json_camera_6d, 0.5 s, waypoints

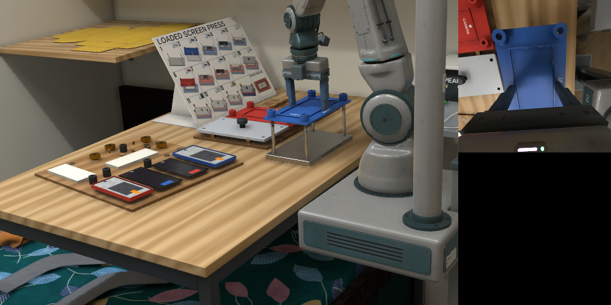R 204 -126 1838, 11 92 38, 80 14 -58, 85. Base. Camera 1461, -7 -94 -33
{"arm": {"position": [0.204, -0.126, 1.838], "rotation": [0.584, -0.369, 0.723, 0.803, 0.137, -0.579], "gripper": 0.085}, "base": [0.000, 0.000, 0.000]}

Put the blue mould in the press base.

{"arm": {"position": [0.207, -0.091, 1.850], "rotation": [0.577, -0.369, 0.728, 0.808, 0.134, -0.573], "gripper": 0.075}, "base": [0.000, 0.000, 0.000]}
